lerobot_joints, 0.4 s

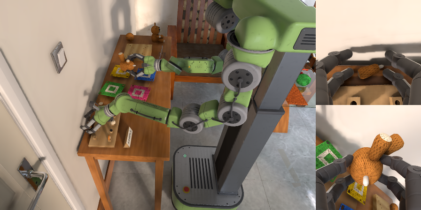R joints -21 -62 65 99 108 52 -106, 502 -195 976, 94 -28 -22, 4 -53 85, 38, tips 20 -30 144, 18 25 145, -18 22 146, -18 -30 146. L joints -16 -5 44 56 149 54 -83, 687 77 807, 78 -1 -62, -1 -100 0, 53, tips 19 35 147, 18 -34 146, -18 -34 146, -18 34 146. Torso joints 661. Base. Camera 319 784 1643, 2 -72 -70, -100 -5 2
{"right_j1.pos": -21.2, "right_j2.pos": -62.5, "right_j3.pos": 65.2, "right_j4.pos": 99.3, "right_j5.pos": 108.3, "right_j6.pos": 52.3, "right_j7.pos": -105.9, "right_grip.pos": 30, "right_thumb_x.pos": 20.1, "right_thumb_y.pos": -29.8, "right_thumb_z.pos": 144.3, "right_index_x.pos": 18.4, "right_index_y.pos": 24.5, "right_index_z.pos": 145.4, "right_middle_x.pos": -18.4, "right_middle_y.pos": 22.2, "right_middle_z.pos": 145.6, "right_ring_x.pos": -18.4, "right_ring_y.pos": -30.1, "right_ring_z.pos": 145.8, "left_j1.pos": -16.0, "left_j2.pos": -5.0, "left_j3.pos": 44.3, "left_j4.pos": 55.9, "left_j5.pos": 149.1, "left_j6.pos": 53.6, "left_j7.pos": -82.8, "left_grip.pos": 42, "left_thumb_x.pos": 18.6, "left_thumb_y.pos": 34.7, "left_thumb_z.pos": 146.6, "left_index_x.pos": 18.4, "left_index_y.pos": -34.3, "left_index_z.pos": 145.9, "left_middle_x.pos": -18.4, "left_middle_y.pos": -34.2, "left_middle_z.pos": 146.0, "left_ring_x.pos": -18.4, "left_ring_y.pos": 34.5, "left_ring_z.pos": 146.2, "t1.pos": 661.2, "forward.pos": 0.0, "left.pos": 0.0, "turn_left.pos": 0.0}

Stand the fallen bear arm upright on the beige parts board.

{"right_j1.pos": -21.1, "right_j2.pos": -62.3, "right_j3.pos": 65.2, "right_j4.pos": 99.2, "right_j5.pos": 108.4, "right_j6.pos": 52.2, "right_j7.pos": -105.9, "right_grip.pos": 19, "right_thumb_x.pos": 18.1, "right_thumb_y.pos": 15.2, "right_thumb_z.pos": 121.2, "right_index_x.pos": 18.4, "right_index_y.pos": -30.6, "right_index_z.pos": 102.5, "right_middle_x.pos": -18.4, "right_middle_y.pos": -30.8, "right_middle_z.pos": 99.7, "right_ring_x.pos": -18.4, "right_ring_y.pos": 30.6, "right_ring_z.pos": 102.6, "left_j1.pos": -16.1, "left_j2.pos": -5.0, "left_j3.pos": 43.4, "left_j4.pos": 56.1, "left_j5.pos": 149.1, "left_j6.pos": 51.4, "left_j7.pos": -81.8, "left_grip.pos": 43, "left_thumb_x.pos": 18.1, "left_thumb_y.pos": 35.1, "left_thumb_z.pos": 146.4, "left_index_x.pos": 18.4, "left_index_y.pos": -35.7, "left_index_z.pos": 147.0, "left_middle_x.pos": -18.4, "left_middle_y.pos": -35.2, "left_middle_z.pos": 147.0, "left_ring_x.pos": -18.4, "left_ring_y.pos": 35.5, "left_ring_z.pos": 147.1, "t1.pos": 661.1, "forward.pos": 0.1, "left.pos": -0.1, "turn_left.pos": 0.0}
